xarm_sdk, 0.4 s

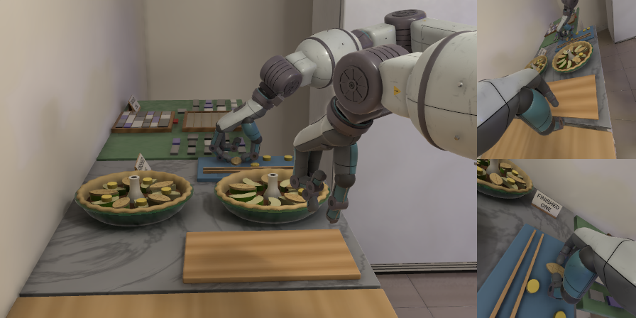R 738 -460 13, -1 -1 -100, 98 -18 -1, 12, tips 24 34 133, 26 77 136, 9 54 92. L 637 180 146, 0 0 -100, -49 87 0, 14, tips 21 -34 153, 23 -83 155, 8 -54 93. Camera 825 1078 513, -6 -95 -30, -100 6 0
right.set_servo_cartesian([738.0, -459.8, 13.3, -179.6, 0.6, 79.8])
right.set_gripper_position(83)
right.move_thumb(24.1, 33.6, 133.3)
right.move_index(26.3, 77.1, 135.6)
right.move_middle(8.6, 54.2, 91.9)
left.set_servo_cartesian([636.8, 179.8, 146.1, -179.9, -0.1, -150.6])
left.set_gripper_position(100)
left.move_thumb(21.1, -34.1, 153.1)
left.move_index(22.7, -82.8, 155.1)
left.move_middle(8.5, -54.0, 92.9)

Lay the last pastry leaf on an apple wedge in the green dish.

right.set_servo_cartesian([738.1, -458.9, 18.3, -179.6, 0.6, 79.9])
right.set_gripper_position(0)
right.move_thumb(24.1, 37.6, 132.3)
right.move_index(26.5, 73.4, 134.5)
right.move_middle(8.6, 53.6, 84.8)
left.set_gripper_position(102)
left.move_thumb(20.9, -34.2, 153.2)
left.move_index(22.5, -82.6, 155.0)
left.move_middle(8.4, -54.1, 93.1)
